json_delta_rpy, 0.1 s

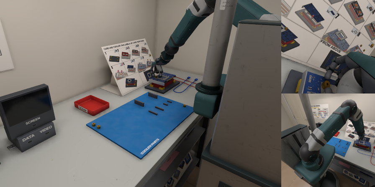R 323 612 66, 0 0 -100, 42 91 0, 5, tips 12 33 106, 24 62 108, 7 44 71. Base. Camera -624 26 478, 72 54 -43, 60 -80 2

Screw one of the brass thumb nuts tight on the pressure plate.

{"arm": {"grip": 0.01, "thumb": {"thumb_x": 0.2, "thumb_y": 1.5, "thumb_z": -1.0}, "index": {"index_x": -1.7, "index_y": -1.9, "index_z": -1.0}}}
